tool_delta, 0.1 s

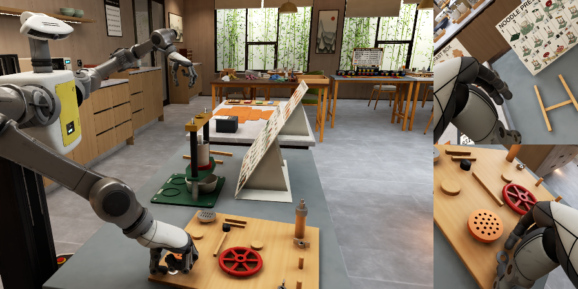R -100 479 600, -2 100 8, 99 0 14, 12, tips 16 30 122, 18 71 123, 7 47 80, -11 43 71. L -157 159 1515, 0 100 0, -98 0 21, 49, tips 13 -18 134, 25 -83 136, 7 -84 135, -11 -43 71. Base. Camera 492, 0 29 96, 100 1 0

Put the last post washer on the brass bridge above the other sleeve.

R500500501500500500494t501504500i501496500m500500500r500500500 L500500500500500500499t500501500i500500500m500500500r500499499 B500500500
